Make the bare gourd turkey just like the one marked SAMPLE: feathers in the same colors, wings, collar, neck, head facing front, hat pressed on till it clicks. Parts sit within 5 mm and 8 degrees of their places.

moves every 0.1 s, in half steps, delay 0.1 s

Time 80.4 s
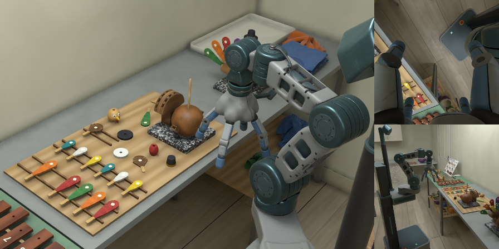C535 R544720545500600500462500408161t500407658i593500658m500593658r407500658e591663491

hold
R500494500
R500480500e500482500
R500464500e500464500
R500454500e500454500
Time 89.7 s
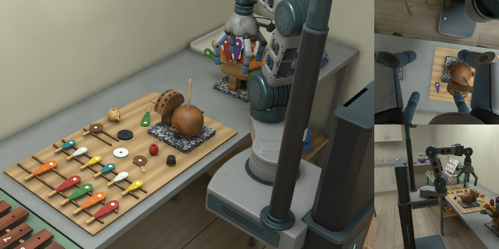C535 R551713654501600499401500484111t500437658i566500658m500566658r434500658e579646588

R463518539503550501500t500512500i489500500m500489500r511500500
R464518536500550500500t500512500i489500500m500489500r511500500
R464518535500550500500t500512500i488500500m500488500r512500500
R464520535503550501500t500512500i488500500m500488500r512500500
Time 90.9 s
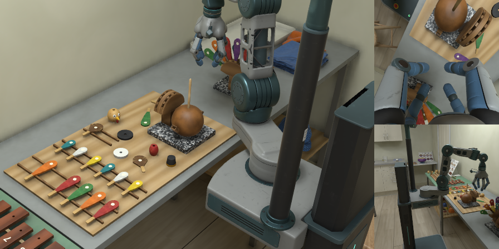C535 R528726676500600499443501582042t500469656i531500656m500530656r469500656e556645612

R465526528503552501500
R465526528503552501500
R465526528500550500500
R467526525500550500500i501500500m500501500r499500500
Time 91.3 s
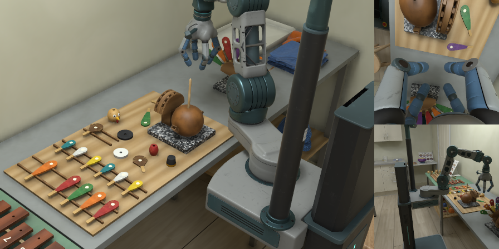C535 R521732682500600499478501597051t500465658i535500658m500535658r465500658e549648619

R466528523503550501500
R465528521503550501500
R468530522500550500500
R468532522500550500500
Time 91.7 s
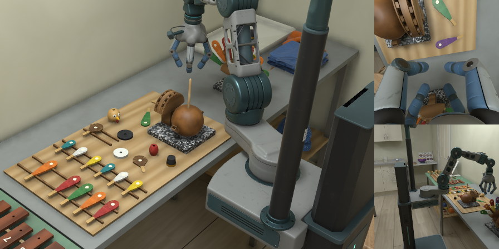C535 R513738687500600499515501599052t500464658i535500658m500535658r465500658e542652624

R466532519503550501500
R468532516503550501500
R469534514500550500500
R471536513500550500500
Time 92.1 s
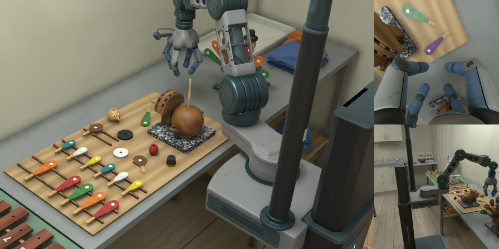C535 R507745690500600499550500586052t500464658i535500658m500535658r465500658e536656629

R469538509503550501500
R472540506503552501500
R473544501500552500500
R476548498500550500500
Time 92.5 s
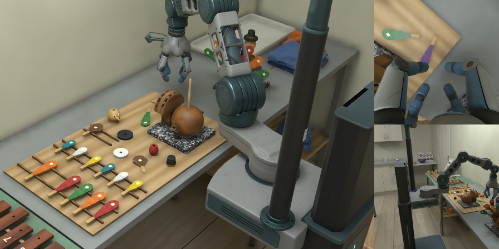C535 R501753692500600500576500565052t500464658i535500658m500535658r465500658e532660632

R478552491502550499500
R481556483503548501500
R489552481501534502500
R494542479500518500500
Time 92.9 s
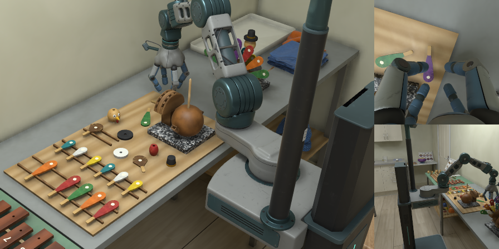C535 R496766689500600500594500533052t500464658i535500658m500535658r465500658e526665633

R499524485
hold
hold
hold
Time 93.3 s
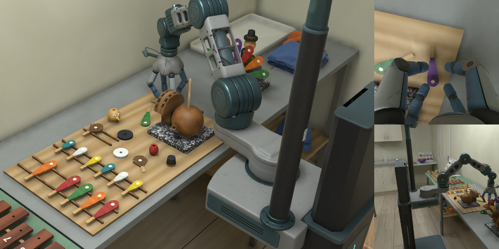C535 R496769687500600500595500530052t500464658i535500658m500535658r465500658e525665633

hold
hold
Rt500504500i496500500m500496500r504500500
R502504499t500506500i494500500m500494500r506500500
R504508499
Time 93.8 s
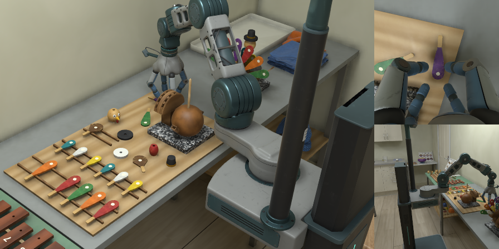C535 R496769687500600500595500530049t500466658i534500658m500534658r466500658e525665633

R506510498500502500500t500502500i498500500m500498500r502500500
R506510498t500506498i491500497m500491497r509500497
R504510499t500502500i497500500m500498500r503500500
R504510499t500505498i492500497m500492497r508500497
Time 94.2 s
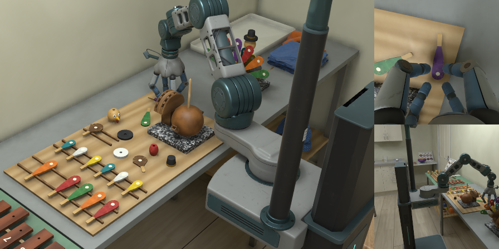C535 R497771687500600500596500529036t500472657i527500657m500527657r473500657e525665634

R506510498501502502500t500499501i502500501m500502501r498500501
R506512498i502500501r498500501
R504512499500502500500
R504510499
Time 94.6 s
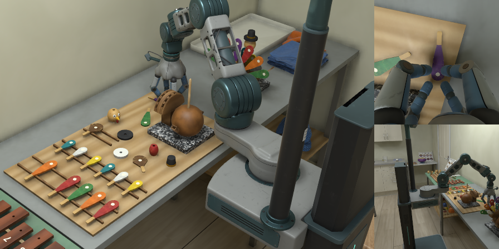C535 R498773686499600500596500529035t500473657i527500657m500527657r473500657e525666634

R504510499
R504510499
R500512500
R500512500
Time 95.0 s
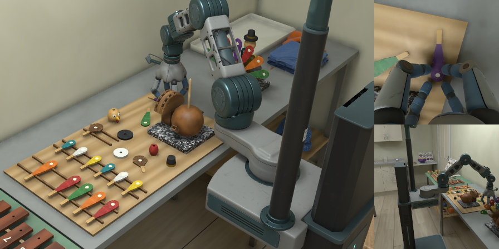C535 R499776686500600500596500528037t500472658i527500657m500528657r473500657e525667635

R500510500
R500510500
R500500500
R501498497i502500501
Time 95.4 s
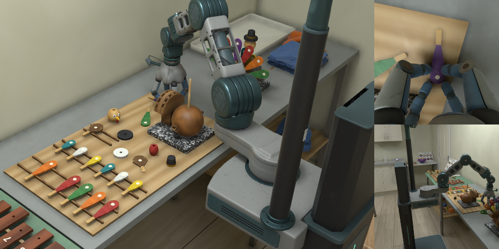C535 R499777686499600501596500528037t500472658i526500657m500528657r473500657e525667635

hold
hold
hold
hold
Rt500505500i495500500m500495500r505500500
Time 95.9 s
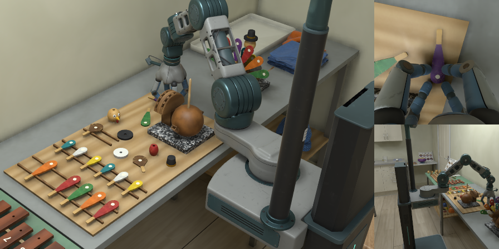C535 R499777686500600500596500528037t500472658i528500657m500528657r473500657e525667635

hold
Rt500506500i495500500r505500500
Rt500506500i495500500m500495500r505500500
Rt500505500i495500500m500495500r505500500
